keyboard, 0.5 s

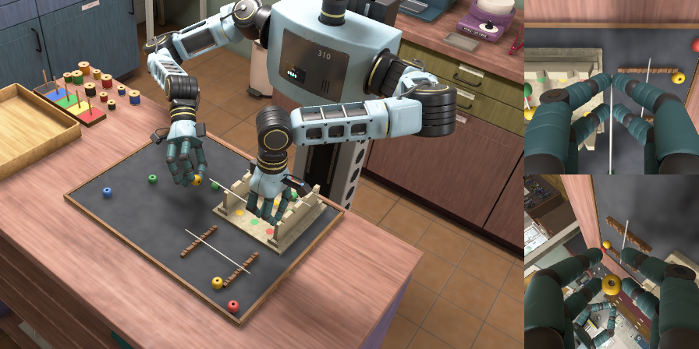R -104 829 890, 15 56 -82, 43 71 56, 16, tips 19 -16 131, 19 16 131, -19 18 132, -19 -17 132. L 79 807 768, 4 100 -3, -61 0 -79, 0, tips 19 8 130, 19 -8 131, -19 -8 131, -19 8 131. Base. Camera 949, 5 67 74, 100 -8 0

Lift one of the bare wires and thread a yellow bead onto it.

R> d13 r13 w3 i1 middle 0 -1 -1 ring 0 0 -1
